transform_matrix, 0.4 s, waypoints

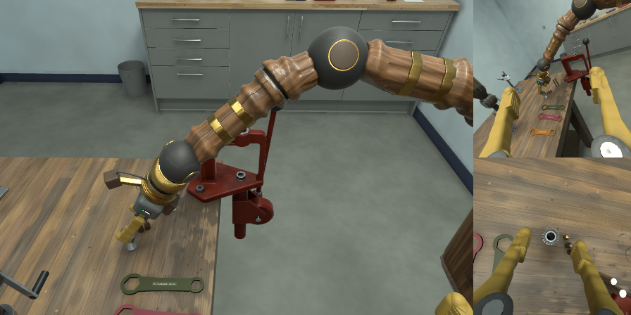R 722 -234 94, 57 -5 -82, -9 -100 0, 59. L 378 91 365, 39 -92 -7, -91 -37 -19, 100. Camera 502 197 620, 1 -77 -63, -100 -2 0
right matrix: 0.815 -0.092 0.572 0.722 -0.074 -0.996 -0.054 -0.234 0.574 0.001 -0.819 0.094; gripper: 0.059
left matrix: -0.149 -0.910 0.387 0.378 -0.139 -0.368 -0.919 0.091 0.979 -0.190 -0.072 0.365; gripper: 0.100

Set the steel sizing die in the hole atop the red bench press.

right matrix: 0.818 -0.093 0.568 0.725 -0.073 -0.996 -0.059 -0.234 0.571 0.007 -0.821 0.088; gripper: 0.055
left matrix: -0.149 -0.910 0.386 0.378 -0.138 -0.368 -0.920 0.091 0.979 -0.190 -0.071 0.365
